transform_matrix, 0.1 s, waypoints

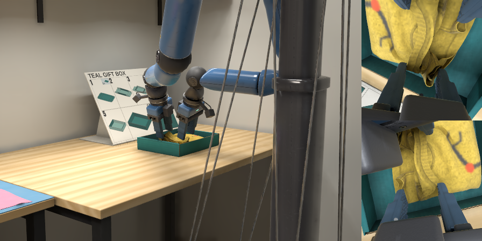R 374 -235 67, 34 -24 -91, -10 -97 23, 46. L 471 -242 62, 7 -39 -92, 9 92 -38, 44. Base. Camera -564 1299 414, 52 -84 -17, -85 -53 0
right matrix: 0.937 -0.097 0.335 0.374 -0.013 -0.970 -0.245 -0.235 0.349 0.225 -0.910 0.067; gripper: 0.046
left matrix: -0.993 0.087 0.074 0.471 0.052 0.920 -0.388 -0.242 -0.102 -0.382 -0.919 0.062; gripper: 0.044
base: 0.000 0.000 0.000

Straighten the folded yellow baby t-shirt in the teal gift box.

right matrix: 0.937 -0.098 0.336 0.374 -0.009 -0.967 -0.256 -0.235 0.350 0.236 -0.907 0.075
left matrix: -0.994 0.086 0.072 0.473 0.049 0.908 -0.417 -0.235 -0.102 -0.411 -0.906 0.072; gripper: 0.049
